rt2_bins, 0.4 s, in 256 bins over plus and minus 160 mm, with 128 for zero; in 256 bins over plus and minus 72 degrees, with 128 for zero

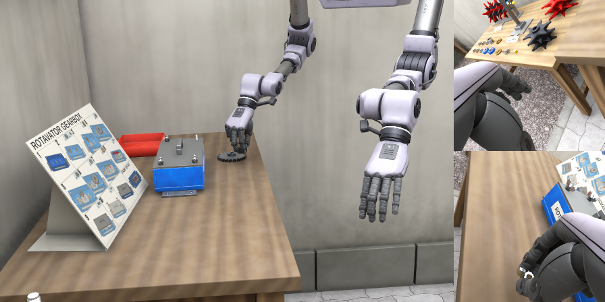R 241 -319 875, -1 0 -100, 100 2 -1, 6, tips 15 35 124, 21 54 125, 5 58 125, -12 43 56, -28 40 51. L 596 243 917, 0 0 -100, -100 0 0, 96, tips 15 12 123, 26 -105 124, 5 -106 125, -16 -106 122, -40 -102 103. Base. Camera 1624 567 1369, -79 -54 -29, -55 83 -5

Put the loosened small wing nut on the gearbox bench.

0 126 133 100 129 128 127 255 128 127 128 128 128 128 128 128 128 128 128 128 128 128 128 128 128 128 128 128 128 0 128 128 128 128 128 128 128 128 128 128 128 128 128 128 128 128 128 128
